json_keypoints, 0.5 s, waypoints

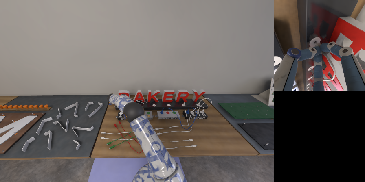R 709 267 71, 57 -24 -78, 71 -34 62, 1, tips 0 -3 141, 11 5 145, -10 3 145. Base. Camera 27 149 715, 82 -2 -58, -2 -100 0
{"arm": {"points": [640.4, 295.8, 164.9, 701.5, 270.5, 64.2, 716.5, 263.4, 77.3], "thumb": [0.0, -3.1, 141.5], "index": [11.1, 4.6, 145.0], "middle": [-10.3, 2.5, 144.7]}, "base": [0.0, 0.0, 0.000]}

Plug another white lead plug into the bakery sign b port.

{"arm": {"points": [639.4, 295.6, 151.4, 698.7, 271.7, 48.9, 718.5, 262.0, 66.4], "thumb": [0.0, 1.8, 138.5], "index": [-15.9, -4.3, 127.0], "middle": [17.6, -4.8, 125.7]}, "base": [-0.2, 0.7, 0.000]}
